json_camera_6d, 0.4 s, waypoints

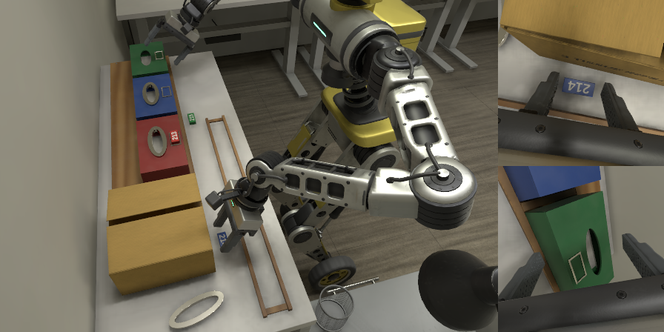R -281 -373 1149, -68 61 40, -68 -34 -65, 104. L -58 152 778, -44 70 57, -29 -71 65, 57. Base. Camera 711, 0 -68 -74
{"right": {"position": [-0.281, -0.373, 1.149], "rotation": [0.258, 0.715, -0.650, -0.683, -0.341, -0.646], "gripper": 0.104}, "left": {"position": [-0.058, 0.152, 0.778], "rotation": [-0.853, -0.120, -0.507, -0.286, -0.706, 0.648], "gripper": 0.057}, "base": [0.000, 0.000, 0.000]}

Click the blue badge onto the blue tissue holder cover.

{"right": {"position": [-0.281, -0.373, 1.149], "rotation": [0.259, 0.715, -0.650, -0.683, -0.340, -0.647], "gripper": 0.104}, "left": {"position": [-0.058, 0.163, 0.790], "rotation": [-0.853, -0.121, -0.508, -0.285, -0.707, 0.648], "gripper": 0.057}, "base": [0.000, 0.000, 0.000]}
